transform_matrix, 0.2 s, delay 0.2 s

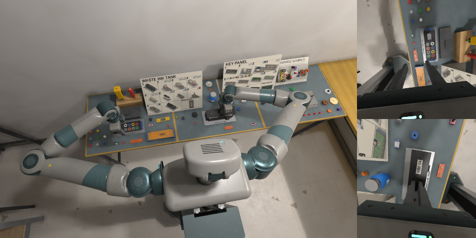R 499 -279 92, 0 0 -100, -100 0 0, 11. L 414 370 262, 0 0 -100, 100 0 0, 60. Base. Camera 12 99 1265, 38 -5 -92, -16 -99 -1
right matrix: -0.004 -1.000 -0.003 0.499 -1.000 0.004 0.000 -0.279 0.000 0.003 -1.000 0.092; gripper: 0.011
left matrix: 0.001 1.000 0.003 0.414 1.000 -0.001 -0.002 0.370 -0.002 0.003 -1.000 0.262; gripper: 0.060
base: 0.000 0.000 0.000

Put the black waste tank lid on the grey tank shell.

right matrix: -0.003 -1.000 -0.002 0.499 -1.000 0.003 0.003 -0.278 -0.003 0.002 -1.000 0.086; gripper: 0.000
left matrix: 0.001 1.000 0.004 0.413 1.000 -0.001 -0.002 0.370 -0.002 0.004 -1.000 0.263
base: 0.000 0.000 0.001
